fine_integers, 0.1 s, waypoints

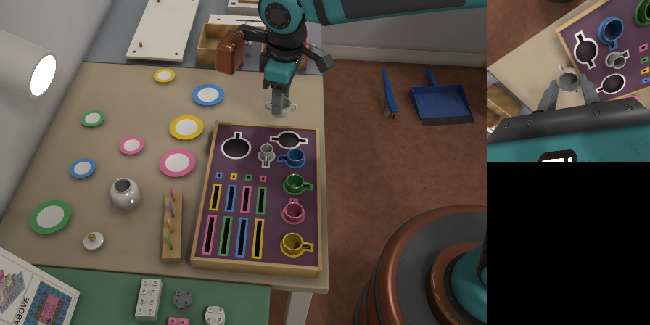R 574 -203 90, 0 0 -100, 22 98 0, 41. Camera 560 504 731, 8 -64 -77, -99 -12 0
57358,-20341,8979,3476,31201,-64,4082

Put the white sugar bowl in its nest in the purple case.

55175,-15665,8053,3338,31294,-9,3198
